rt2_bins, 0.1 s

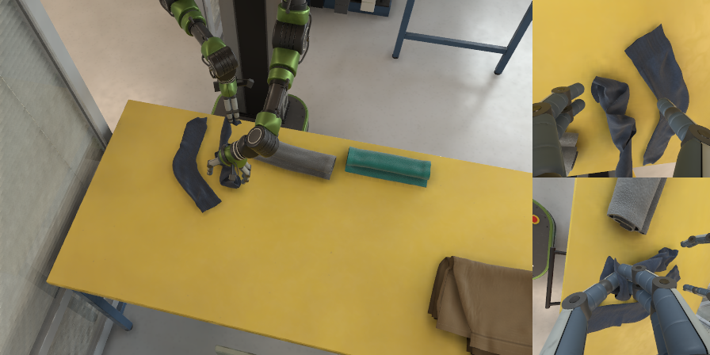R 385 54 903, 43 20 -88, 82 31 47, 0, tips 0 -7 146, 12 5 147, -12 5 148. L 593 88 875, 8 -23 -97, 15 -96 24, 94, tips 0 56 146, 12 -55 147, -12 -55 147. Base. Camera 1323 444 2328, -45 -14 -88, -24 97 -3

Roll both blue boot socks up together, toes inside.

0 128 128 128 128 128 128 254 128 128 128 128 128 128 128 128 128 127 126 127 123 128 126 63 128 128 128 128 128 128 128 128 128 128 128 128
